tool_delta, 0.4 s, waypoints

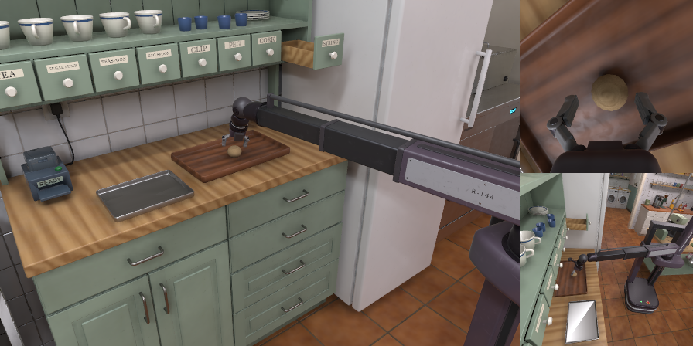R -104 620 1419, -21 90 39, 97 14 20, 70. Camera 672, 0 46 89, 100 1 0

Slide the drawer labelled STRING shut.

R541486411
